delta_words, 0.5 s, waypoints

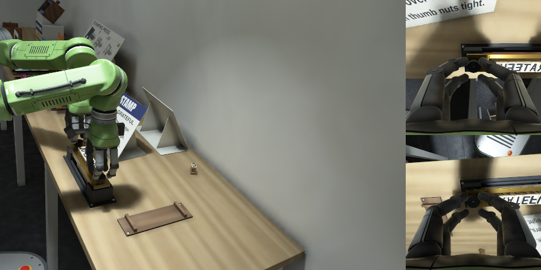R -179 513 764, 0 100 0, -53 0 85, 18, tips 18 -17 146, 18 17 146, -18 17 146, -18 -17 146. L -291 514 930, 0 100 0, 53 0 -85, 17, tips 18 16 147, 18 -17 146, -18 -17 147, -18 17 147. Base. Camera 600, 8 43 90, 98 -18 0

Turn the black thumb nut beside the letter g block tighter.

R right 0 ccw 66 open 1t500499500i500500500m500500500r500500500 L right 1 ccw 65 close 1i500500500m500500500r500500500 B500500500
